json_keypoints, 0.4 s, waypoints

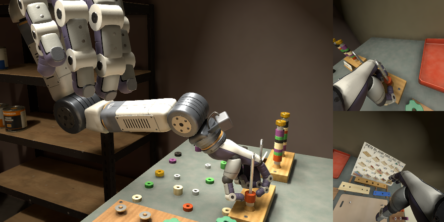R 633 53 355, 0 0 -100, 100 0 0, 96, tips 15 -12 123, 21 106 124, 4 106 125, -13 107 122, -28 104 102. L 567 457 41, 33 -13 -93, -36 -93 0, 19, tips 17 -24 106, 17 -70 107, 6 -44 71, -10 -41 63, -22 -40 55. Camera 870 -72 387, -70 67 -25, 69 72 0
{"right": {"points": [633.2, 53.0, 475.5, 575.2, 53.0, 355.5, 691.2, 53.1, 355.5], "thumb": [15.0, -12.0, 123.1], "index": [21.1, 105.6, 124.2], "middle": [4.0, 106.3, 125.3], "ring": [-12.5, 106.7, 121.6], "little": [-28.1, 104.4, 102.2]}, "left": {"points": [527.4, 472.3, 152.8, 560.4, 438.8, 40.7, 574.3, 474.8, 40.6], "thumb": [16.8, -23.7, 106.3], "index": [16.9, -70.1, 107.4], "middle": [6.3, -44.5, 71.1], "ring": [-9.7, -40.5, 62.7], "little": [-22.0, -39.7, 55.1]}}

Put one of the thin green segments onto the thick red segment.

{"right": {"points": [633.3, 53.2, 475.6, 575.3, 53.2, 355.7, 691.3, 53.2, 355.6]}, "left": {"points": [426.0, 513.1, 155.9, 419.8, 495.1, 35.8, 434.1, 530.9, 35.9], "thumb": [16.5, -23.7, 106.2], "index": [16.6, -69.9, 107.3], "middle": [6.3, -43.5, 74.1], "ring": [-9.7, -40.5, 65.8], "little": [-21.4, -38.7, 59.7]}}
